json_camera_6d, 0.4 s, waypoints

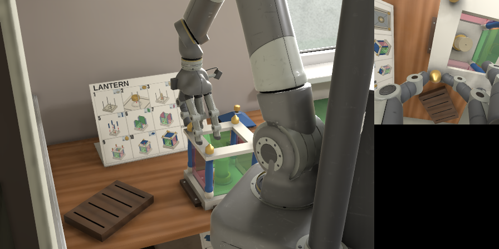R 14 -4 1348, 0 90 44, 48 39 -79, 24, tips 0 -26 176, 30 94 176, 0 21 178, -30 95 176. Base. Camera 793, -1 -90 -44
{"arm": {"position": [0.014, -0.004, 1.348], "rotation": [0.877, -0.216, 0.429, 0.480, 0.385, -0.788], "gripper": 0.024, "thumb": [0.000, -0.026, 0.176], "index": [0.030, 0.094, 0.176], "middle": [0.000, 0.021, 0.178], "ring": [-0.030, 0.095, 0.176]}, "base": [0.000, 0.000, 0.000]}

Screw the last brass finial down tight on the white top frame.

{"arm": {"position": [0.015, -0.004, 1.349], "rotation": [0.232, -0.429, 0.873, 0.973, 0.097, -0.211], "gripper": 0.031, "thumb": [0.000, -0.028, 0.176], "index": [0.030, 0.115, 0.164], "middle": [0.000, 0.025, 0.178], "ring": [-0.030, 0.113, 0.165]}, "base": [0.000, 0.000, 0.000]}
